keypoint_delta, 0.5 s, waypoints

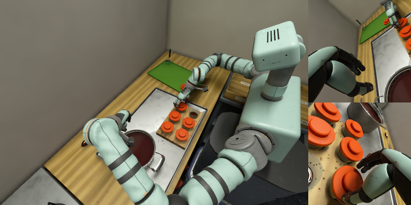R 155 688 575, 0 100 0, -85 0 -52, 56, tips 12 5 105, 18 73 105, 3 73 106. L -121 508 320, -1 98 18, -18 17 -97, 27, tips 12 -19 105, 17 -58 105, 4 -59 105. Base. Camera 772, -1 76 65, 100 2 0

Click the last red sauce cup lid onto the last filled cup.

R519476564496500498503500503t500501500i499500500m500500500 L500500500501499504499501495t500500500i499500500m500500500 B500500500
